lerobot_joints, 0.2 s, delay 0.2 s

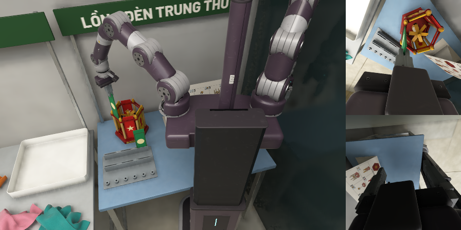R joints 32 12 19 138 1 12 36, 260 -310 379, 0 0 -100, -93 -38 0, 94. L joints 55 47 3 93 0 37 -10, 321 556 350, -1 0 -100, 70 -71 0, 3. Torso joints 964. Base. Camera -679 137 1140, 72 6 -69, 4 -100 -5
{"right_j1.pos": 31.6, "right_j2.pos": 12.2, "right_j3.pos": 18.6, "right_j4.pos": 137.5, "right_j5.pos": 0.6, "right_j6.pos": 11.6, "right_j7.pos": 35.5, "right_grip.pos": 100, "left_j1.pos": 54.6, "left_j2.pos": 47.1, "left_j3.pos": 2.8, "left_j4.pos": 93.3, "left_j5.pos": -0.2, "left_j6.pos": 37.2, "left_j7.pos": -9.8, "left_grip.pos": 3, "t1.pos": 963.5, "forward.pos": 0.0, "left.pos": 0.0, "turn_left.pos": 0.0}

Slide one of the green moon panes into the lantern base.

{"right_j1.pos": 31.5, "right_j2.pos": 12.2, "right_j3.pos": 18.6, "right_j4.pos": 137.6, "right_j5.pos": 0.6, "right_j6.pos": 11.7, "right_j7.pos": 35.7, "right_grip.pos": 100, "left_j1.pos": 54.6, "left_j2.pos": 50.0, "left_j3.pos": 4.0, "left_j4.pos": 91.9, "left_j5.pos": -0.2, "left_j6.pos": 34.4, "left_j7.pos": -9.8, "left_grip.pos": 0, "t1.pos": 963.4, "forward.pos": 0.0, "left.pos": -0.1, "turn_left.pos": 0.0}
